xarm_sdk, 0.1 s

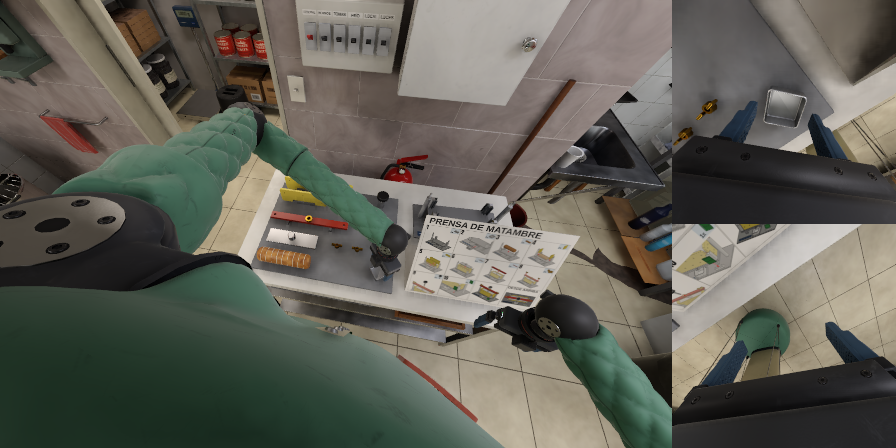R 411 -305 162, 0 0 -100, 0 -100 0, 110. L 480 51 54, 0 0 -100, -60 -80 0, 72. Base. Head 29 57. Camera 122 31 856, 47 26 -84, 48 -88 0
right.set_servo_cartesian([411.0, -304.8, 161.7, -180.0, 0.2, 0.0])
right.set_gripper_position(850)
left.set_servo_cartesian([479.6, 51.4, 54.1, -179.9, 0.2, -37.1])
left.set_gripper_position(556)
base.move(0.0, 0.0, 0.0)
head.move(28.6, 57.3)

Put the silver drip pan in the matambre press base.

right.set_servo_cartesian([410.9, -304.9, 161.4, -180.1, 0.1, 0.0])
left.set_servo_cartesian([479.5, 52.2, 37.3, -180.1, -0.2, -36.6])
